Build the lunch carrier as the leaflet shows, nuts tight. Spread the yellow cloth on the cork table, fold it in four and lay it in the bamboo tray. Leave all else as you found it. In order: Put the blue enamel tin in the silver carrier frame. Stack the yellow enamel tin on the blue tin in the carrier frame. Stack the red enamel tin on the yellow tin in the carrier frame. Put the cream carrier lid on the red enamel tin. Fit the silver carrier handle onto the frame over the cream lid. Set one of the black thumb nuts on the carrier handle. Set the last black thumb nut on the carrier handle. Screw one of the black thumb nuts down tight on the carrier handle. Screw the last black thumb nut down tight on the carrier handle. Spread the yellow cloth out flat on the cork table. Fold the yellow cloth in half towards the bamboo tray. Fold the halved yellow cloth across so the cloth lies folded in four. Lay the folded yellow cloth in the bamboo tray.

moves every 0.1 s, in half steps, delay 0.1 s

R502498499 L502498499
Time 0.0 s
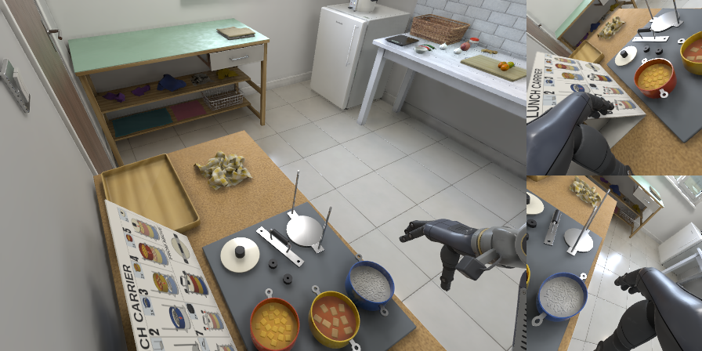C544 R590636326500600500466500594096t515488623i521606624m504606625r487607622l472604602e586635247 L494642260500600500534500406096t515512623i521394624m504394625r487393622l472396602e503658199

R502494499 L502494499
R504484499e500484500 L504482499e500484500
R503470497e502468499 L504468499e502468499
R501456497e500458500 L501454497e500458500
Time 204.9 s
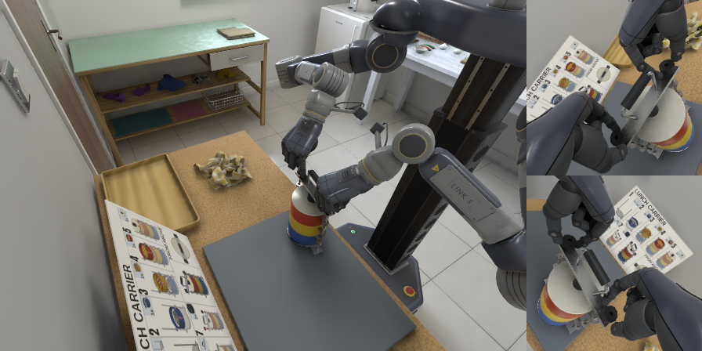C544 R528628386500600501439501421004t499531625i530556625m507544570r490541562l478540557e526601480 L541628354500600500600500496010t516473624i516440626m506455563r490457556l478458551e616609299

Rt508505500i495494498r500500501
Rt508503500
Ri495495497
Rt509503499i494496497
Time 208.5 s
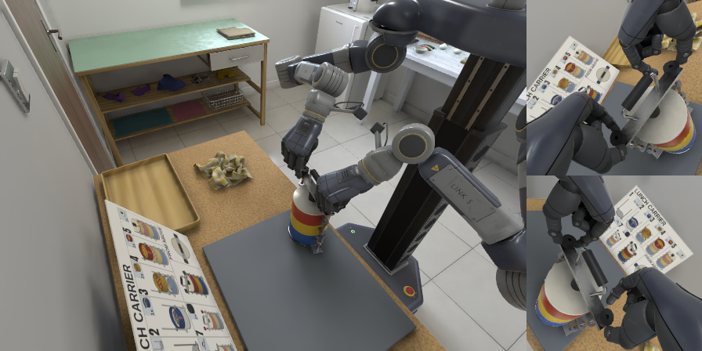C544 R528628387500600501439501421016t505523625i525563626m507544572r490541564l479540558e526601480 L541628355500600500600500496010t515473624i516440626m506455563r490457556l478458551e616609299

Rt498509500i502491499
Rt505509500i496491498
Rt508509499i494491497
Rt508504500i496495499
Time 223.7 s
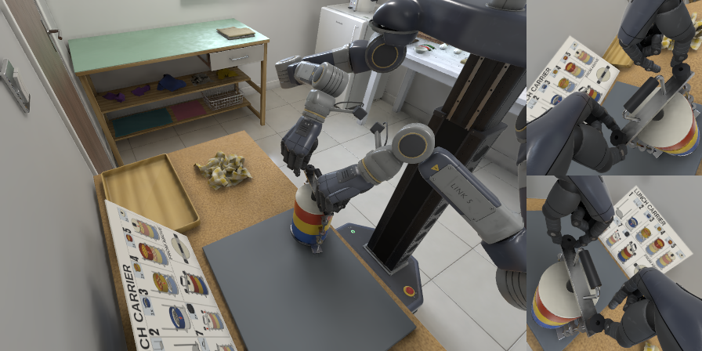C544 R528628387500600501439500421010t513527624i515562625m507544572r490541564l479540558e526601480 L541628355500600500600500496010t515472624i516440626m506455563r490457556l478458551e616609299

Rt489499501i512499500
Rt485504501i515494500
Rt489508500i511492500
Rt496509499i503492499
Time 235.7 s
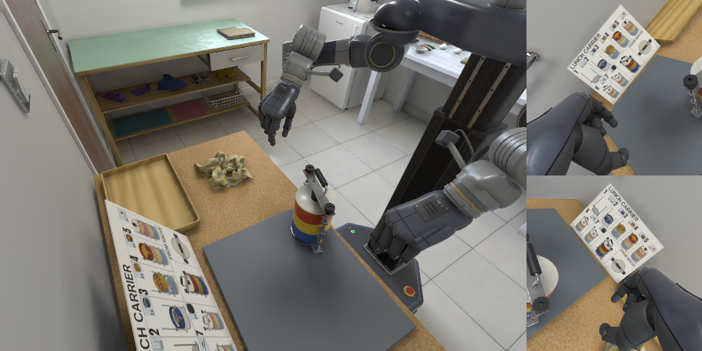C544 R513611400500600500436500423021t515522624i515572625m506544574r490540566l478539559e529592492 L561612318500600500598500519022t515479624i515428625m506456574r490460566l478461559e645602292

hold
L503498501
B500498500
B500491500
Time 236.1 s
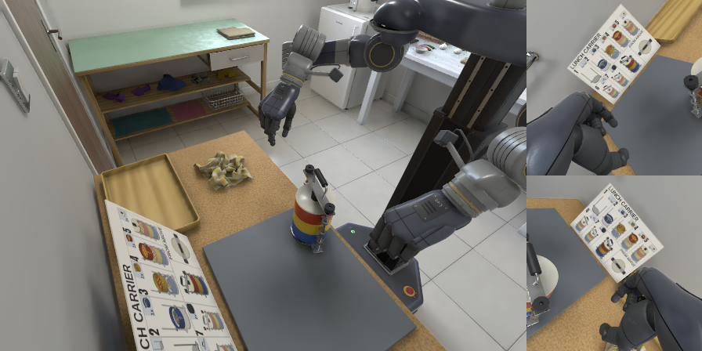C544 R513611400500600500436500423021t515522624i515572625m506544574r490540566l478539559e529592492 L561611318500600500598500519022t515479624i515428625m506456574r490460566l478461559e645602291

B501482501
L498498507500500500500 B502473501
B502465501
L498498507 B502458501
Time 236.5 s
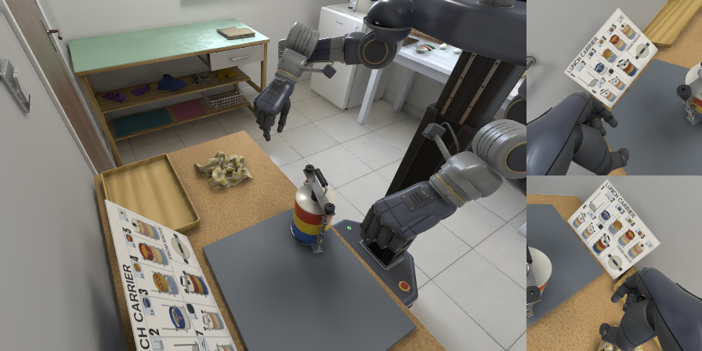C544 R508611407500600501436500423021t515522624i515572625m506544574r490540566l478539559e525592498 L556612325500600500598500519022t515479624i515428625m506456574r490460566l478461559e641602297

B503451502
B503445502
R501500502 B503440502
B504437502
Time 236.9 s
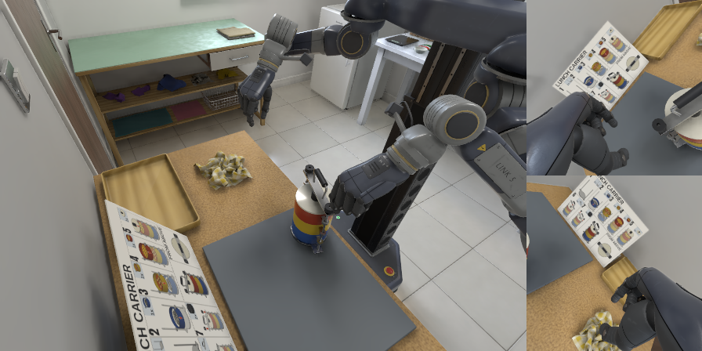C544 R496611425500600501436500423021t515522624i515572625m506544574r490540566l478539559e514592515 L545612343500600500598500519022t515479624i515428625m506456574r490460566l478461559e631602315

B504435502
B504433502
B504432502
B504433502
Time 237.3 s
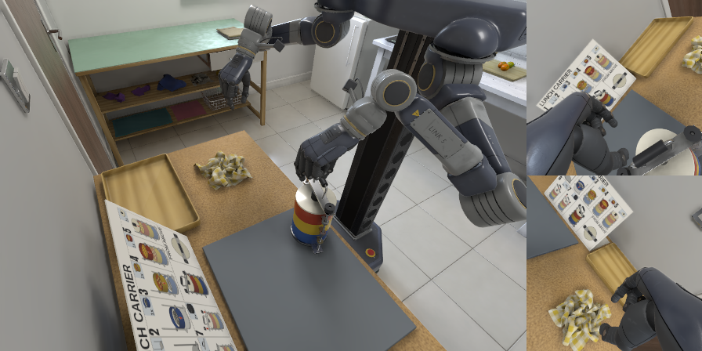C544 R480611448500600500437500423021t515522624i515572625m506544574r490540566l478539559e498592538 L529612367500600500598500520022t515479624i515428625m506456574r490460566l478461559e616602339

B503436502
B503439502
B503443502
B503448502
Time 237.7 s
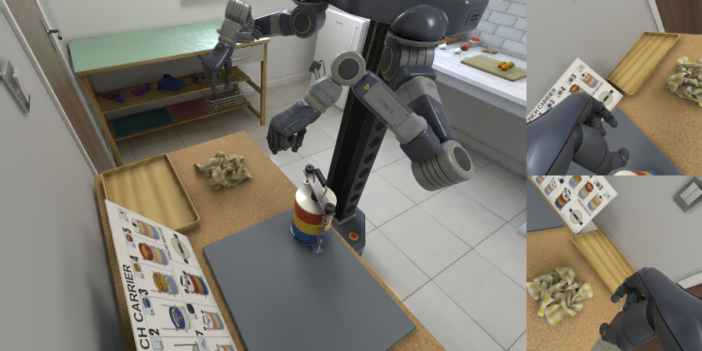C544 R465612471500600500437500422021t515522624i515572625m506544574r490540566l478539559e481592561 L514611391500600500598500521022t515479624i515428625m506456574r490460566l478461559e601602363

B503455502
B502462501
B502470501
B501478501
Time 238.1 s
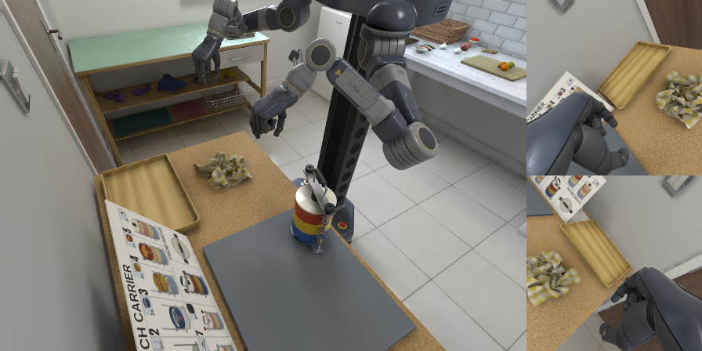C544 R454612487500600500438500422021t515522624i515572625m506544574r490540566l478539559e469592577 L504611406500600500598500521022t515479624i515428625m506456574r490460566l478461559e590602379

B501486501
hold
hold
hold
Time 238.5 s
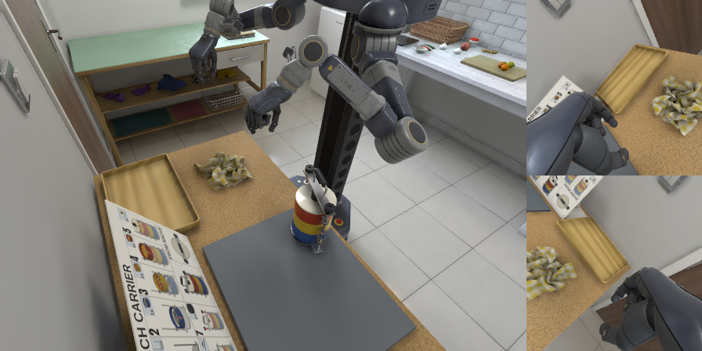C544 R451612490500600500438500422021t515522624i515572625m506544574r490540566l478539559e465592582 L501611410500600500598500521022t515479624i515428625m506456574r490460566l478461559e587602385

hold
hold
hold
hold
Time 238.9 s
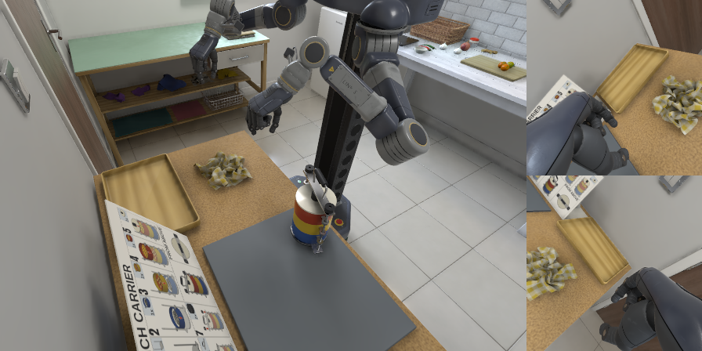C544 R452611490500600500438500422021t515522624i515572625m506544574r490540566l478539559e466592582 L502611409500600500598500521022t515479624i515428625m506456574r490460566l478461559e587602385

hold
hold
R499520484500494500500t500504500i500495500 L485522501500494500500t500496500i500504500
R492542465500488500500 L467546503500486500500
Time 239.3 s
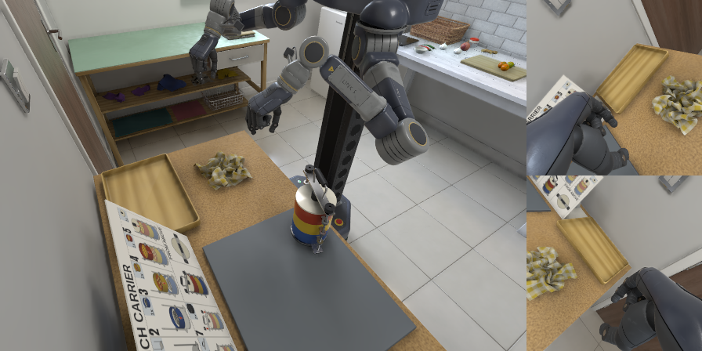C544 R451612489500600500438500421021t515522624i515572625m506544574r490540566l478539559e466592582 L501612409500600500598500522022t515479624i515428625m506456574r490460566l478461559e587602385

R488558451500484500500t500504500i500495500 L454562503500480500500i499504500
R486566446500482500500t500503500i500495500 L449570500500478500500t500497500i500505500
R486572439498480501500t500503500i500495500e492528463 L446578501500476500500t500497500e463530517
R487576437498480501500t500503500i500495500 L442582503499474503500i500505500e460528520
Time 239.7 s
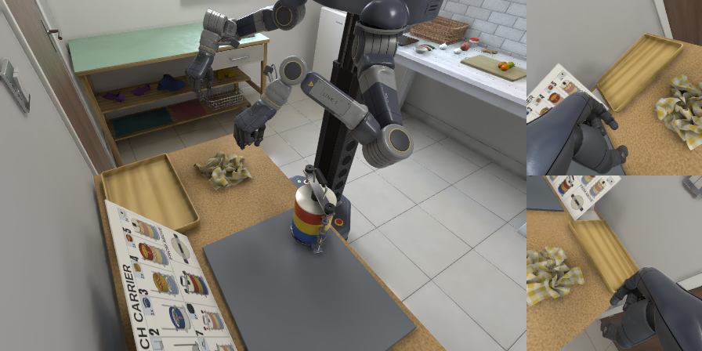C544 R448625478500600501448501414013t515526624i515566626m506544574r490540566l478539559e464598576 L491626409501600501593499536015t515474624i515433625m506456574r490460566l478461559e581608388

R486578435498480501500t500503500i500495500 L439582501499474503500t500497500i500505500
R484578434499478503500t499503500i500494500 L439584501498474501500t500497500i500505500
R484580434499478503500t499504500i500494500 L439586501498472501500t500497500i501505500
R484580434498478501500t500504500i501494500 L439584501499472503500t500497500i501505500e446524529
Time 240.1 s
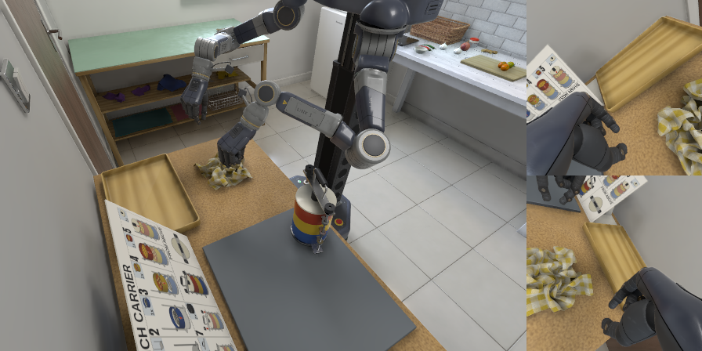C544 R445643464500600501463501407007t515530624i516560626m506544574r490540566l478539559e463604566 L477645409501600500584499554008t515471624i516439626m506456574r490460566l478461559e571614393

R484578434498480501500t500504500i501494500 L441584501501472502500t500497500i501505500e444518529
R485576436498480501500t500504500i501494499 L443584500501474502500t500497500i500505500e446518533
R488578445498482501500t500504500i500495499 L458586501499482503500t500496500i500505500e460518532
R490578457498486501500t500504500 L477582506498490501500i500505499
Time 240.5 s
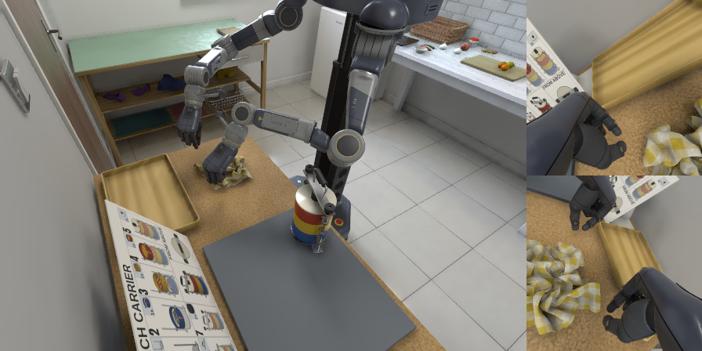C544 R441660450500600501478501402000t515535624i517553625m506544574r490540566l478539559e461608553 L464664410500600500573500569002t515468624i516445626m506456574r490460566l478461559e559619399

R495568474498492501500t500504500 L490560520t500496500
R499554490t500504500 L499534534501498502500t499496501i500502500
R502538499t500504500e507510489 L503518533t500496500
R503526501t500505500i501497499 L502510525t500495500i501503499
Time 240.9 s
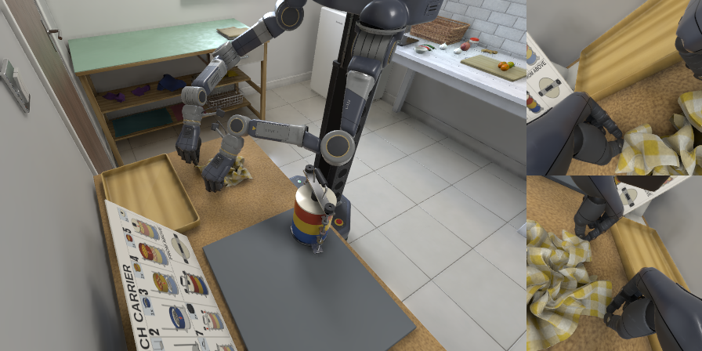C544 R440673445500600500483500401000t515538624i517551625m506544574r490540566l478539559e464613545 L462675413500600500570500571000t515464624i517449625m506456574r490460566l478461559e556623405

Rt500505500 L501506510t500494500i501505499
R502502499t500506499i500501500
R500504500t500507499 Lt501494500i500503499
Lt501493499i500504498
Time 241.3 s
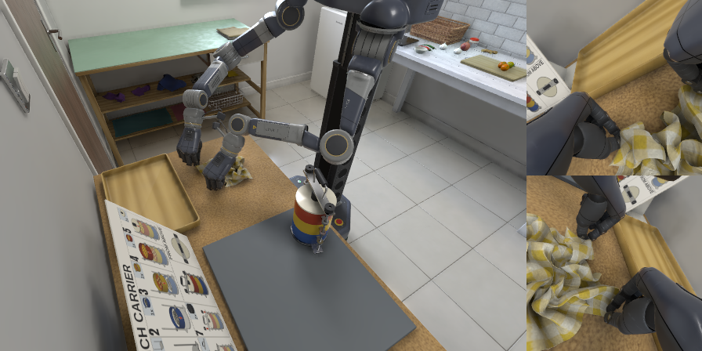C544 R440676445500600500483500401000t514540625i517553626m506544574r490540566l478539559e464613545 L462676416500600500570500571000t514460625i517449626m506456574r490460566l478461559e555624406

Rt501507498i501495499 Lt501495498i500504499
Rt501511496i501490497m500500497r500500497l501500498 Lt502491496i501509497m500500498r500500498l501500499
Rt501513495i502488496 Lt502488495i502512496m500500497r500500497l501500497
Rm500500497r500500497l501500497 Lt503488496m500500497
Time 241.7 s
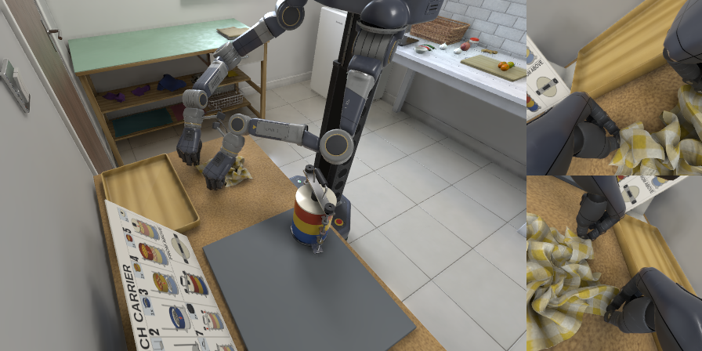C544 R440676445500600500483500401000t515541625i517551625m506544573r490540564l479539558e464613544 L462676417500600500570500571000t513459625i517449626m506456573r490460565l479461559e555624406

R500504500m500500497r500500497 Lm500500497r500500497
R489504506m500500497r500500497l500500498 L496504489m500500497r500500497l501500498
R477504512m500500497r500500497l500500498 L490504478m500500497l501500498
R466502518m500500497r500500497l500500498 L487504467m500500497r500500497l500500498
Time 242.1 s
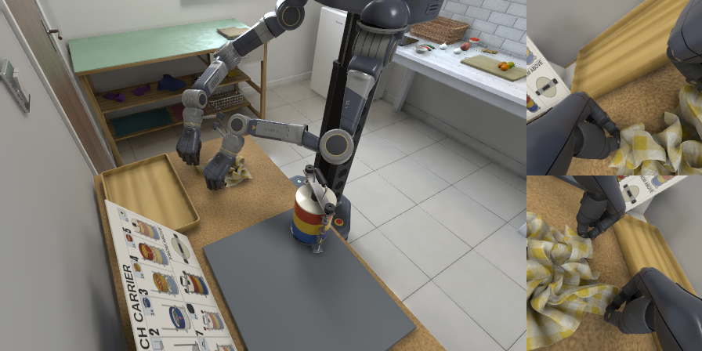C544 R440676445500600500483500401000t516541625i517551625m506544569r490540561l479539556e464613545 L462676416500600500571500571000t514460625i517450625m506456570r490460562l479461556e555623406

R462502524m500500497l500501498 L485504463m500500497l500500498
R458502525m500500497r500501497l500501498 L487504460m500500497r500499497l500500498
R456502527m501500497l500501498 L486504458m500500497l500499498
R456502527l500501498 L486504458m500500497r500499498l500499498e490486489
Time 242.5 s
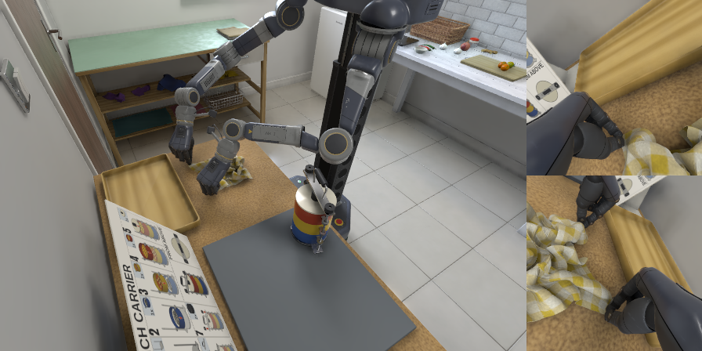C544 R432676449500600499483499401000t515542625i517552626m506544566r490540558l479540553e464613546 L459676410500600500571500571000t514460625i517450625m506456566r490460559l479460553e554622405

R458502527m500501498r499501499 L487504460m500499498r500499499
R462502524l500501499 L488504464m500499498r500499499l500499499
R465502522r499502499 L488504466r499499499
R468502519e494490496 L489504468r499499499l500499499
